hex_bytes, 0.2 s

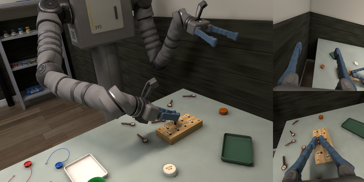R 86 428 692, 73 53 43, 51 0 -86, 5. L 327 221 887, 55 28 -79, -81 -4 -58, 124. Camera 1274, -5 41 91, 99 12 0

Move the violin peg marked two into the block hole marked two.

8088097FB84E8147C0FFF800800801800800800000
